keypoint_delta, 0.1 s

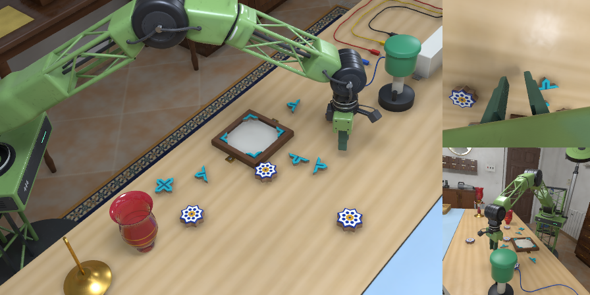R 202 1058 1073, 0 100 -1, -27 -1 -96, 31. Base. Camera 1098, -9 69 72, 99 13 0

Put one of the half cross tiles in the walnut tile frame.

R485489487501499502499501502 B500500500
